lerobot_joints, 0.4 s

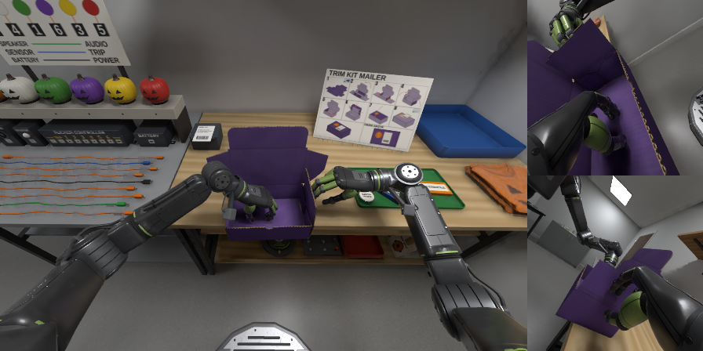R joints 27 31 -9 82 110 -87 -73, 460 -164 108, 2 66 -76, 4 75 66, 35, tips 14 22 124, 24 72 126, 6 72 125, -10 40 66, -21 39 60. L joints 46 26 -57 94 68 -68 -26, 450 14 17, -1 0 -100, -21 98 1, 35, tips 15 -22 124, 23 -72 125, 7 -72 125, -10 -40 66, -22 -39 60. Torso joints 404. Base. Head 0 46. Camera 99 0 574, 69 0 -72, 1 -100 0
{"right_j1.pos": 26.9, "right_j2.pos": 31.1, "right_j3.pos": -9.5, "right_j4.pos": 81.9, "right_j5.pos": 109.9, "right_j6.pos": -87.2, "right_j7.pos": -73.3, "right_grip.pos": 36, "right_thumb_x.pos": 14.5, "right_thumb_y.pos": 21.9, "right_thumb_z.pos": 124.5, "right_index_x.pos": 23.6, "right_index_y.pos": 71.6, "right_index_z.pos": 125.6, "right_middle_x.pos": 6.4, "right_middle_y.pos": 71.5, "right_middle_z.pos": 125.4, "right_ring_x.pos": -9.9, "right_ring_y.pos": 40.0, "right_ring_z.pos": 66.2, "right_little_x.pos": -21.3, "right_little_y.pos": 39.1, "right_little_z.pos": 59.7, "left_j1.pos": 46.5, "left_j2.pos": 25.6, "left_j3.pos": -56.9, "left_j4.pos": 94.5, "left_j5.pos": 67.8, "left_j6.pos": -68.1, "left_j7.pos": -26.2, "left_grip.pos": 37, "left_thumb_x.pos": 14.8, "left_thumb_y.pos": -22.2, "left_thumb_z.pos": 124.3, "left_index_x.pos": 23.4, "left_index_y.pos": -72.2, "left_index_z.pos": 125.2, "left_middle_x.pos": 6.5, "left_middle_y.pos": -72.4, "left_middle_z.pos": 125.1, "left_ring_x.pos": -10.1, "left_ring_y.pos": -40.1, "left_ring_z.pos": 66.0, "left_little_x.pos": -21.6, "left_little_y.pos": -38.6, "left_little_z.pos": 59.7, "t1.pos": 403.6, "forward.pos": 0.0, "left.pos": 0.0, "turn_left.pos": 0.0, "pan.pos": 0.4, "tilt.pos": 46.0}

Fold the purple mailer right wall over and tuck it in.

{"right_j1.pos": 28.4, "right_j2.pos": 27.6, "right_j3.pos": -14.6, "right_j4.pos": 79.3, "right_j5.pos": 106.9, "right_j6.pos": -85.1, "right_j7.pos": -75.9, "right_grip.pos": 37, "right_thumb_x.pos": 14.5, "right_thumb_y.pos": 22.6, "right_thumb_z.pos": 124.4, "right_index_x.pos": 23.6, "right_index_y.pos": 71.6, "right_index_z.pos": 125.6, "right_middle_x.pos": 6.3, "right_middle_y.pos": 72.1, "right_middle_z.pos": 125.9, "right_ring_x.pos": -9.9, "right_ring_y.pos": 40.3, "right_ring_z.pos": 66.8, "right_little_x.pos": -20.6, "right_little_y.pos": 39.1, "right_little_z.pos": 59.8, "left_j1.pos": 46.1, "left_j2.pos": 25.1, "left_j3.pos": -58.0, "left_j4.pos": 93.1, "left_j5.pos": 66.7, "left_j6.pos": -68.4, "left_j7.pos": -26.3, "left_grip.pos": 45, "left_thumb_x.pos": 14.6, "left_thumb_y.pos": -22.1, "left_thumb_z.pos": 124.4, "left_index_x.pos": 23.3, "left_index_y.pos": -79.8, "left_index_z.pos": 125.9, "left_middle_x.pos": 6.7, "left_middle_y.pos": -77.3, "left_middle_z.pos": 127.1, "left_ring_x.pos": -10.2, "left_ring_y.pos": -40.1, "left_ring_z.pos": 65.9, "left_little_x.pos": -21.4, "left_little_y.pos": -38.6, "left_little_z.pos": 59.8, "t1.pos": 403.0, "forward.pos": 0.1, "left.pos": 0.2, "turn_left.pos": 0.0, "pan.pos": 0.3, "tilt.pos": 46.0}
